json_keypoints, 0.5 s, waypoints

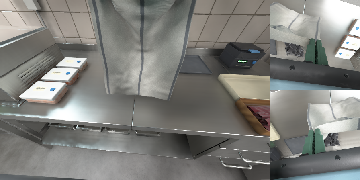R 478 -96 422, 11 0 -99, 0 100 0, 2. L 483 112 423, 10 -1 -100, 2 100 -1, 3. Base. Head 3 46. Camera 204 4 405, 70 4 -72, 5 -100 0
{"right": {"points": [464.8, -95.3, 541.5, 477.8, -106.9, 422.3, 477.8, -84.5, 422.2]}, "left": {"points": [470.7, 112.6, 542.2, 482.7, 123.1, 422.7, 482.3, 100.4, 422.8]}, "base": [0.0, 0.0, 0.000], "head": [0.051, 0.801]}

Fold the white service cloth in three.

{"right": {"points": [444.6, -95.1, 536.7, 457.6, -105.5, 417.5, 457.6, -85.5, 417.4]}, "left": {"points": [451.5, 112.4, 537.4, 463.5, 121.9, 418.0, 463.1, 101.3, 418.1]}, "base": [0.8, 0.1, 0.000]}
